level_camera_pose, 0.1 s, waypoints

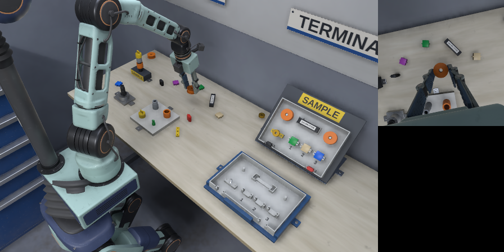R -2 806 1081, 16 97 20, 77 1 -64, 42. Base. Camera 905, -1 69 72, 100 1 0
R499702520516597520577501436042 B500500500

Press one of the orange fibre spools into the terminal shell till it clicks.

R509702503518597517568500427033
